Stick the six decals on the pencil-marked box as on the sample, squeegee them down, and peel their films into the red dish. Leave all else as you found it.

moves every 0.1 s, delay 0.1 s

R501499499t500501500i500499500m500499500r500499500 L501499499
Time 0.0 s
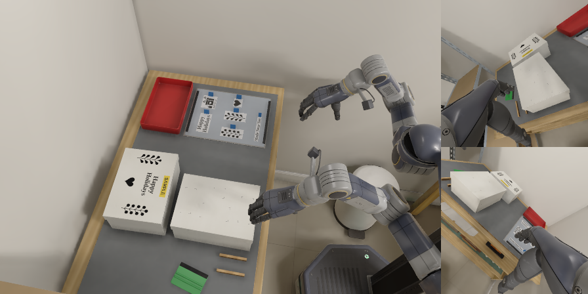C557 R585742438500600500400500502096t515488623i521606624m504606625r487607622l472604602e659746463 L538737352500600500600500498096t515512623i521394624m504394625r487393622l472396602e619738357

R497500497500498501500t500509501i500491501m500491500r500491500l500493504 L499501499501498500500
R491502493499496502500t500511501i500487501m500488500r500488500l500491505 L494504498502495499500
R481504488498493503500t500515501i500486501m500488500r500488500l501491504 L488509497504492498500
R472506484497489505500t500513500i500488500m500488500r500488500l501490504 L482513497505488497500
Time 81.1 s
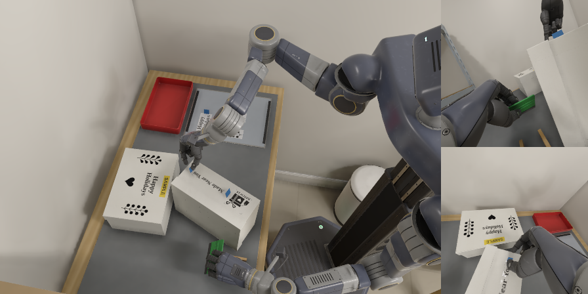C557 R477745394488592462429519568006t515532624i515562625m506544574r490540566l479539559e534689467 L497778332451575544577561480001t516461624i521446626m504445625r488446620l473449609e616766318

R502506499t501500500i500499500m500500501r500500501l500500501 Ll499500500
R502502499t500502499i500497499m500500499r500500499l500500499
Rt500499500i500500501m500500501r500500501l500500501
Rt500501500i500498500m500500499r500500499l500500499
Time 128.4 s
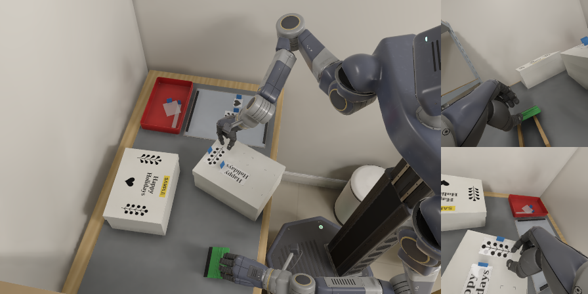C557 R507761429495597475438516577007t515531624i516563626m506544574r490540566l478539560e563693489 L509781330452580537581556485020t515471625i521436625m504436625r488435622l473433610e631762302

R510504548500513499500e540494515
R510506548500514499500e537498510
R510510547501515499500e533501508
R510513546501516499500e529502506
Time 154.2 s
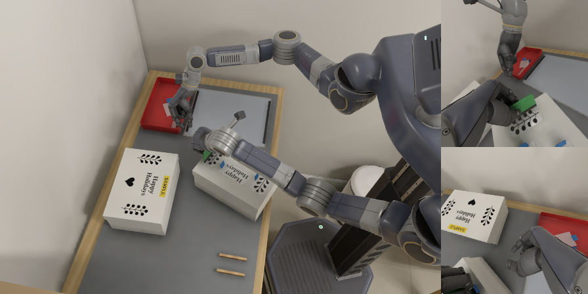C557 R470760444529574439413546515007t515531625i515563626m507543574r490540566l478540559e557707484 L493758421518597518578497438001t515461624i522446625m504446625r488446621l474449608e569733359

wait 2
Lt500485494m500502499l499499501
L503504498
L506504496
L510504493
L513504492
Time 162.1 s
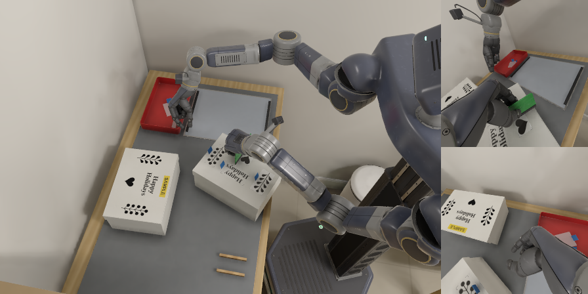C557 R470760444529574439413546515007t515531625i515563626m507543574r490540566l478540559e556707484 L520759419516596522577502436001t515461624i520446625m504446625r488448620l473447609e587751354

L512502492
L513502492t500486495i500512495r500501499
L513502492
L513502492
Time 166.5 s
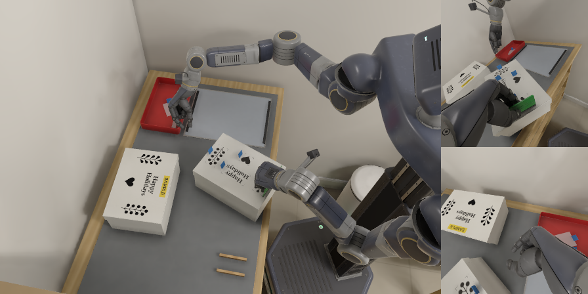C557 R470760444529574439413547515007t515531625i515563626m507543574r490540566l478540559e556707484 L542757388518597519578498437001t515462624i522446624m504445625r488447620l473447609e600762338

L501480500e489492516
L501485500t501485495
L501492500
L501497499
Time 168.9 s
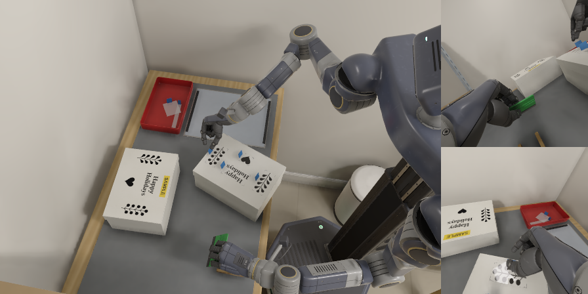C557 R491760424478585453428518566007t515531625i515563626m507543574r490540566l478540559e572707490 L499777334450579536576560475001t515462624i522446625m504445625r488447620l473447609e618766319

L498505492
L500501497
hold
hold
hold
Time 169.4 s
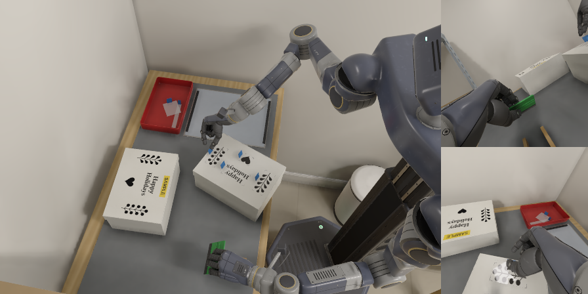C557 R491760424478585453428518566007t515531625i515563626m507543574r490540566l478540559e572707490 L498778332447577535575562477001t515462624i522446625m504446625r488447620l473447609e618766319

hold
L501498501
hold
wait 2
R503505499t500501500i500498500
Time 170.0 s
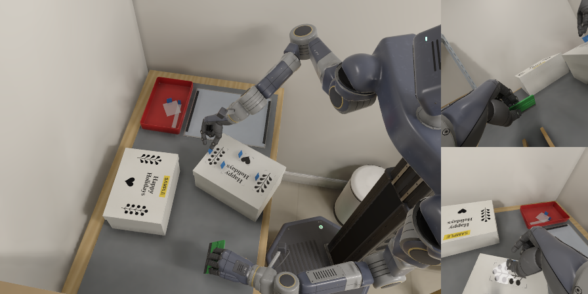C557 R491760424478585453428518566007t515531625i515563626m507543574r490540566l478540559e572707490 L498778332447577535575562477001t515462624i522446625m504446625r488447620l473447609e618766319

R505511498
R505513497
R505511497
R503506498
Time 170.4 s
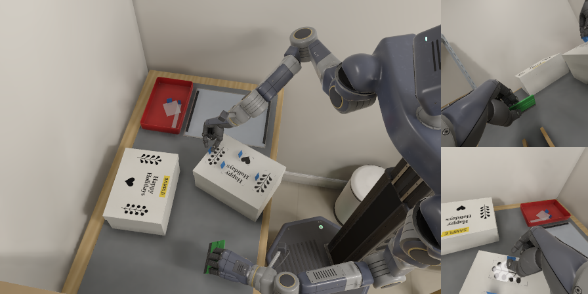C557 R492765423478585453427518566006t515532625i515561626m507543574r490540566l478540559e573711490 L498778332447577536575562477001t515462624i522446625m504446625r488447620l473447609e618766319

hold
R501499500501500499500
Rt500505500i501495500
R501499499500500500500t500506500i501494500
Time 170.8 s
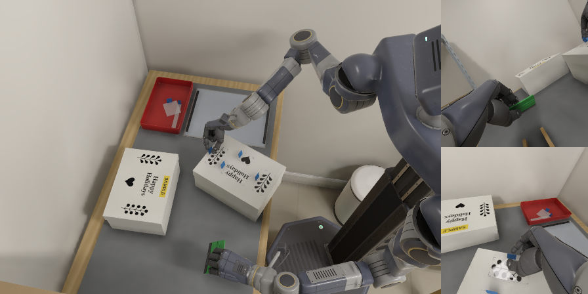C557 R493766423479586453428518567005t515532625i515561626m507543574r490540566l478540559e573711490 L498778332447577536575562477001t515462624i522446625m504446625r488447620l473447609e618766319

Rt500506500i501494500
Rt500506500i501493500
Rt500506499
Rt500503499i500496499
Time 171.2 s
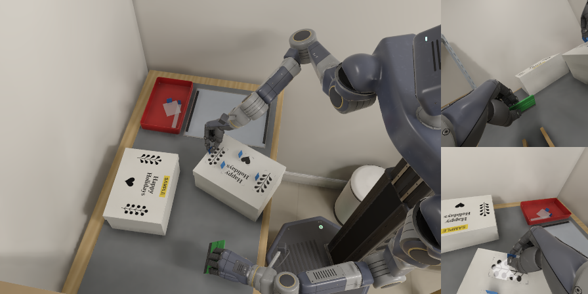C557 R493766423479586453428519566000t515538625i517555626m507543574r490540566l478540559e573711490 L498778332447577536575562477001t515462624i522446625m504446625r488447620l473447609e618766319

Rt500505498i500494498m500500498r500500498l501500499
R502498499501500502500m500500497r500500497l501500498
R502497499502500503500m500500497l501500497
R503495499503500504500t501505499m500500497r500500497
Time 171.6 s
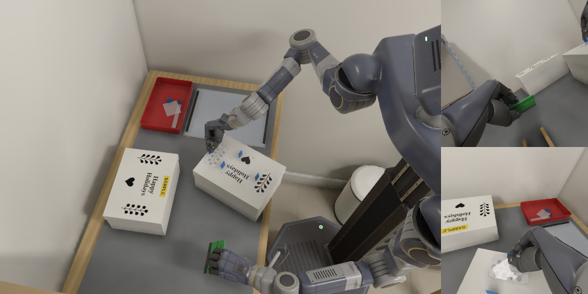C557 R493766423477586454427517567000t515540624i516552626m507543572r490540564l479540558e573712490 L498778332447577536575562477001t515462624i522446625m504446625r488447620l473447609e618766319

R503494499504500505500m500500497r500501498l500500498e499500500
R503491498504500506500r500501498e499499500
R503487497504500507500
R504486498504500507500
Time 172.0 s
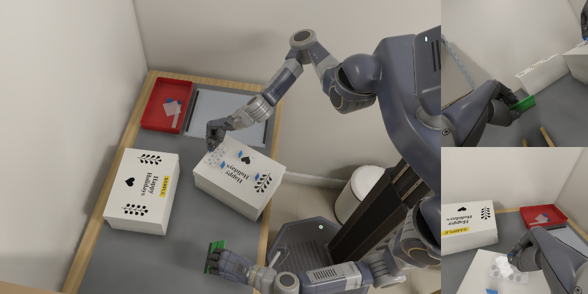C557 R493763422471586459426507567000t515540625i516552626m507544569r490541561l479540556e573712490 L498778332447577536575562477001t515462624i522446625m504446625r488447620l473447609e618766319

R503487498503500505500
R502491499502501503500
Lt502485494i499508497m500503498r500503498
hold
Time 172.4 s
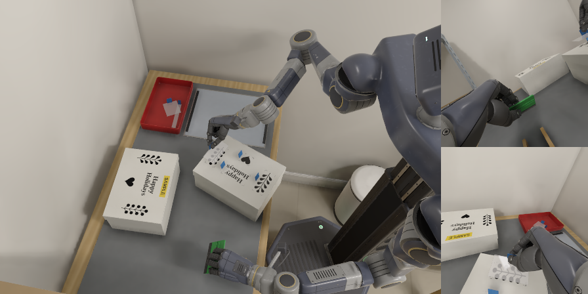C557 R494758422465586463427499568000t515540625i516552626m507543569r490541561l479540555e573712490 L498778332447577536575562477001t515462624i522446625m504446625r488447620l473447609e618766319

hold
hold
R502500499
hold
Li499510496r501501500
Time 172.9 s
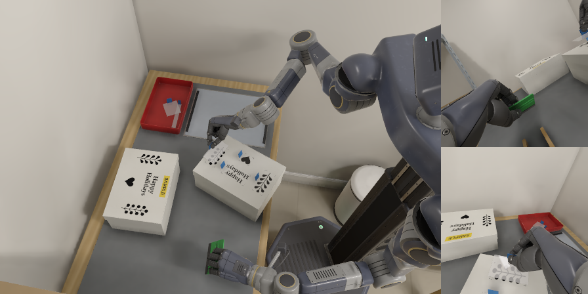C557 R494759422465586462427499568000t515540625i516552626m507543569r490541561l479540555e573712489 L498778332447577536575562477001t516461624i521446625m504446624r488448619l473447609e618766319

hold
hold
R496500505499503499500
R490500513499506499500e497497500
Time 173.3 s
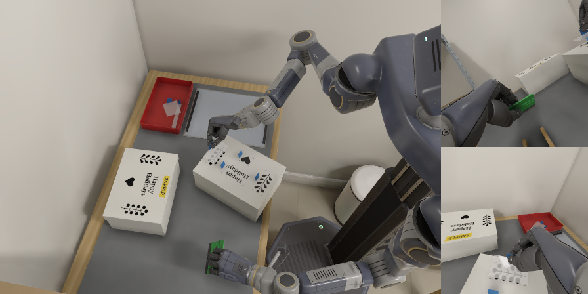C557 R493759423465586463428500569000t515540625i516552626m507543569r490541561l479540555e573712489 L498778332447577536575562477001t516461624i521446625m504446624r489448620l473447609e618766319

R482501523499510499500e496497500
R475502531499513499500e495499499
R471504536499513499500e494500498
R470507538499512499500e494501498
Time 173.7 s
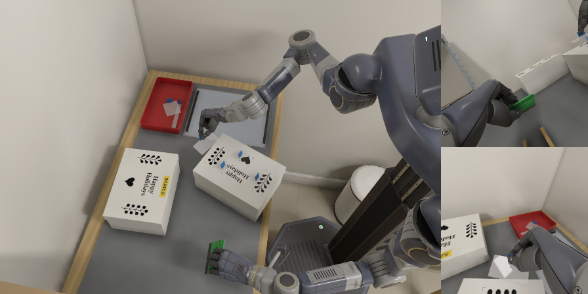C557 R482760436460586467441503581000t515540625i516552626m507543569r490541561l479540555e571712489 L498778332447577536575562477001t516461624i521446625m504446624r489448620l473447609e618766319

R469510539499510499500e494501498
R469512538499508499500e493502497 Lt500486495r500501499
R470513537499506500500e491502496
R470514537500506500500e489502495
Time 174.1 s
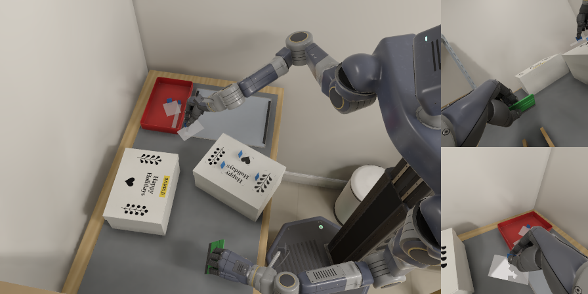C557 R468766454458586471451506587000t515540625i516552626m507543569r490541561l479540555e568712488 L498778332447577535575562477001t515461624i521446625m504446624r489447619l473447609e618766319

R470513538500506500500e486501494
R470513537499506500500e483502492
R470513537499506500500e481503490
R470514537500506500500e478502488
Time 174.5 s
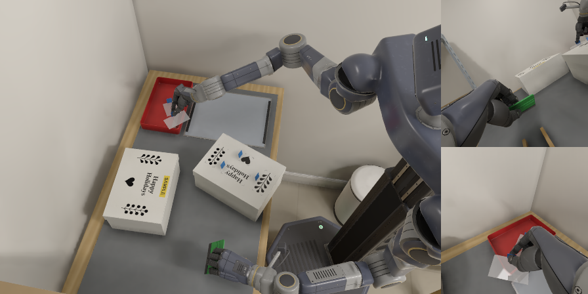C557 R454772471456586473460507591000t515540625i516552626m507543569r490541561l479540555e561713485 L498778332447577535575562477001t515462624i521446625m504446624r489447619l473447609e618766319

R471516536500506500500
R473518534500506500500
R480526525500504500500t500505498
R488532515500502500500 Lm500503499r499500500
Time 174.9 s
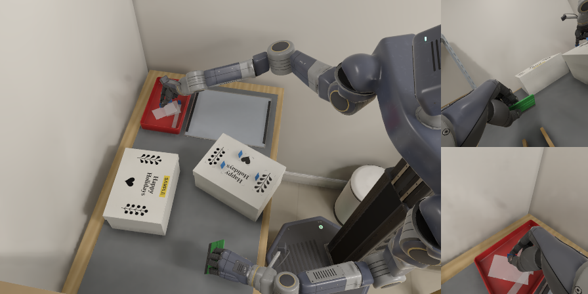C557 R442781486454586476467508594000t515540625i516552626m507543569r490541561l479540555e551716477 L498778332447577535575562477001t515462624i521446625m504446624r489447619l473447609e618766319

R495528506e486511484
R500521500501501500500t500504499i501496499e491507489
R502513499t500501500i500499500 Lr501502499
R502507499t500499500i500501500
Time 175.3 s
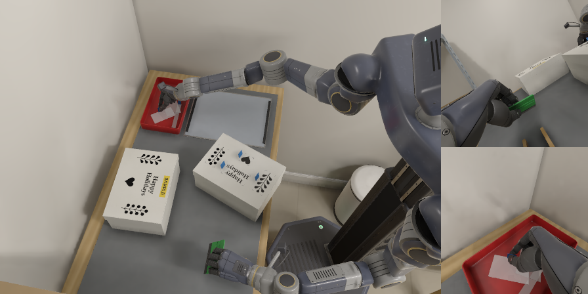C557 R441792488454586477468508594000t515540625i517553626m507543569r490541561l479540555e547720473 L498778332447577536575562477001t515461624i521446625m503445625r488446620l473447609e619766319

Rt500498500i499502500
Rt500497500i499503500
Rt501496500i499509501 Lr500501500
Rt500493499i498515500m500500503r500500502l500500502
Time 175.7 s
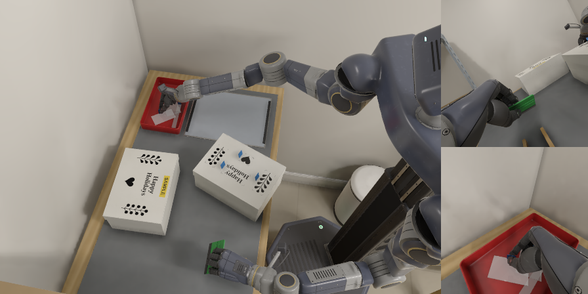C557 R441792488454586477468508594000t515536625i516552626m507543569r490541561l479540555e547720472 L498778332447577535575562477001t515461624i521446625m503445625r489447620l473447609e619766319

Rt500495499i498513500m500500504
Rt500497500i500505499m500500504
R501498499i500500499r500500502l500500502
Rm500500502r500500502
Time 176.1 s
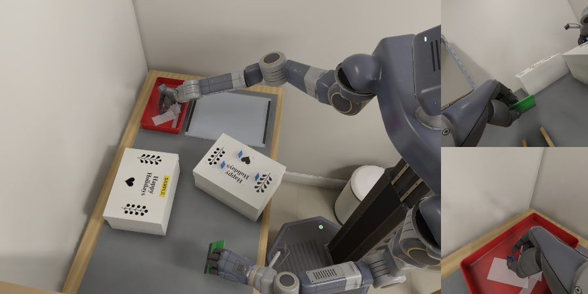C557 R441792488454586477468508594007t515531624i515563626m507543573r490541563l478540558e547720472 L498778332447577536575562477001t515461624i521446625m503445625r488446620l473447609e619766319

R501498499t500501500r500500502
Ri500499500r500500502l501500501
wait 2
R503490500
R506480498t500498500i500502500
R514474489500498500500
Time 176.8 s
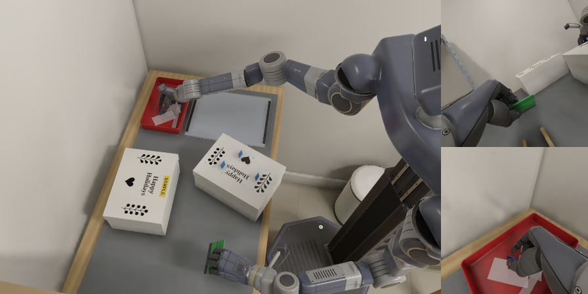C557 R441790488454586477468508594005t515532624i515561625m507543574r490541566l479539559e549719475 L498778332447577536575562477001t515461624i521446625m503445625r488446620l473447609e618766319

R522473478500495499500e521487521
R527477469500493498500
R530482463500492497500
R531485459499492497500e518495512
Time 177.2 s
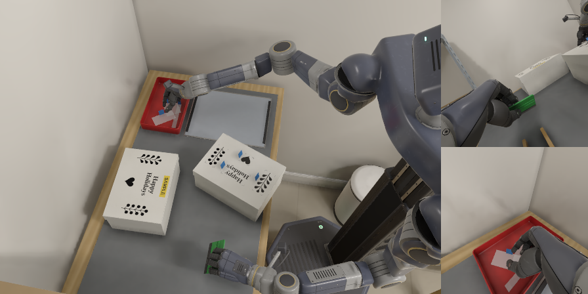C557 R449780479457587475463508592008t515530624i515563625m507544574r490541566l479539559e557715481 L498778332447577536575562476001t515461624i521446625m503445625r488446620l473447609e619766319

R531485459500492497500e515493510
R531484460500492497500e512493508
R531484459499492497500e510493507
R531485459499492497500e507494505
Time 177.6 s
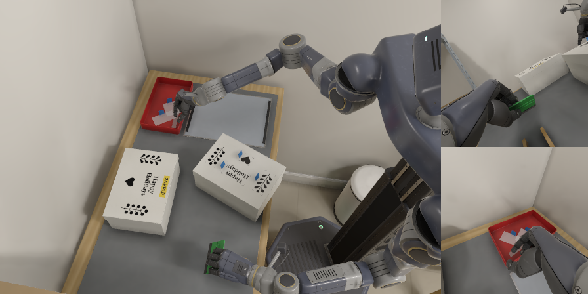C557 R464773460464588470452510587008t515530624i515563625m507544574r490541566l479539559e565712487 L498778332447577536575562477001t515461624i521446625m503445625r488446620l473447609e618766319

R531485460500492497500e505493504
R531485459500491497500e502492503
R531485459500491497500e499494501
R531485459500492497500e496494500
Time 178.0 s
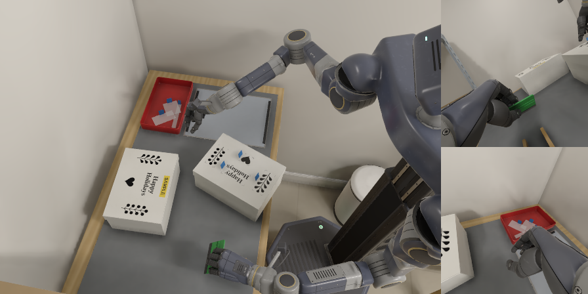C557 R477767442472590466442513580008t515530624i515563625m507544574r490541566l479539559e567709488 L498778332447577536575562477001t515461624i521446625m503445625r488446620l473447609e618766319

R531486459499492497500e494494499
R531490459500492497500e490496497
R531492459500492497500e486499494
R530494460500492497500e483500492
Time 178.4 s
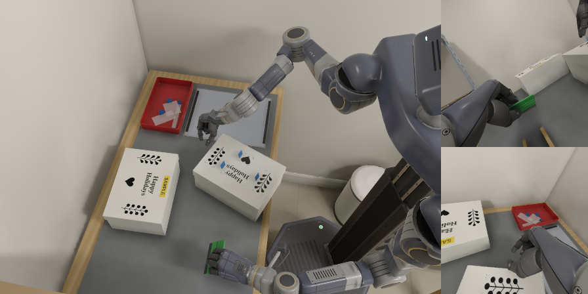C557 R491761424480591463433515573008t515530624i515563625m507544574r490541566l479539559e563707487 L498778332447577536575562477001t515461624i521446625m503445625r488446620l473447609e618766319

R527496464500493497500e482501491
R521498472500494498500
R515499481500496499500
R508499491500498499500
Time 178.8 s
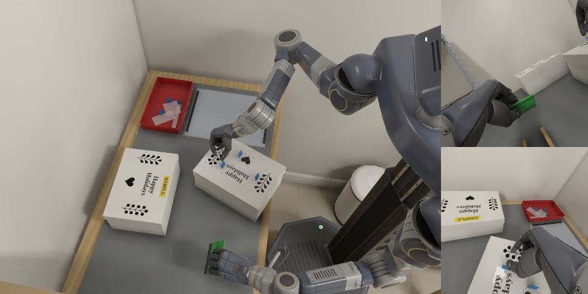C557 R501760410487591461427517566008t515530624i515563625m507544574r490541566l479539559e557708484 L498778332447577536575562477001t515461624i521446625m503445625r488446620l473447609e618766319

R503499497
hold
hold
hold
hold
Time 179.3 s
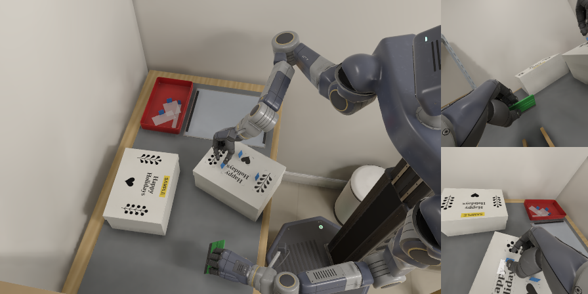C557 R502760409488591461427518566008t515530624i515563625m507544574r490541566l479539559e557709484 L498778332447577536575562477001t515461624i521446625m503445625r488446620l473447609e618766319

R501500500
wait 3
R502506499t500504499i500497499
R504512499t500505499i500495499m500500497r500500498l500500498
R504512499t500503499i500498499m499500500r500499500l500499500
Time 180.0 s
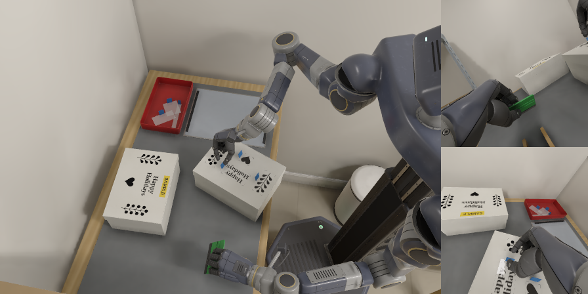C557 R502762409488591461427518565006t515532624i516562625m507544574r490541566l479539559e557709484 L498778332447577536575562477001t515461624i521446625m503445625r488446620l473447609e618766319

R504510498t500503500i500498500m500500498r500500498l500500499
R503506498i500499500m500500498r500500497l500500498
R501502499m500500497e497498498
Rt500497501i500502501m500500502r500500502l500500502
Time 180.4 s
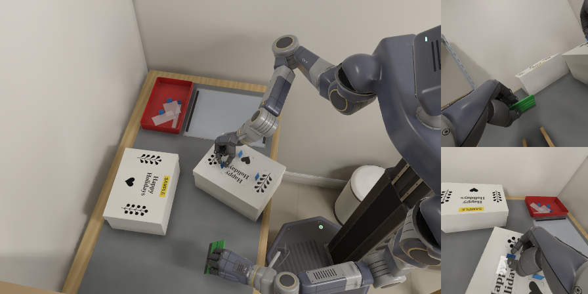C557 R503766408488591461427518566001t515536624i516559625m507544571r490540563l479539557e558712483 L498778332447577536575562477001t515461624i521446625m503445625r488446620l473447609e618766319

Rt500502501i500499501
Rt500504501i500497501
Rt500506500i500495500
Rt500507500i501494500
